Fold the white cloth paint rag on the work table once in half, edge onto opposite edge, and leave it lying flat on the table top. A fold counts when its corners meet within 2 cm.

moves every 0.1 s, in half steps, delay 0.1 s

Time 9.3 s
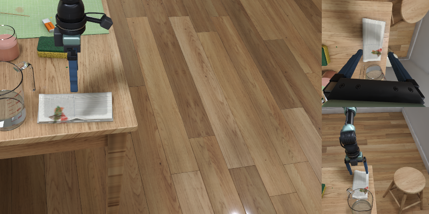C548 R466693443502599487513487402080e536614471

hold
hold
hold
hold
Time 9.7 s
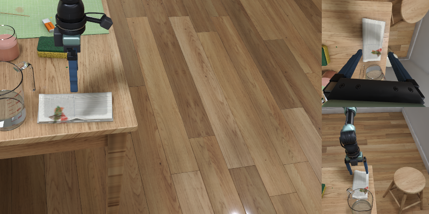C548 R466693443502599487513487402080e536614471

hold
hold
hold
hold
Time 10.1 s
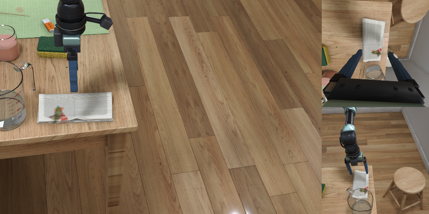C548 R466693443502599487513487402080e536614471

done
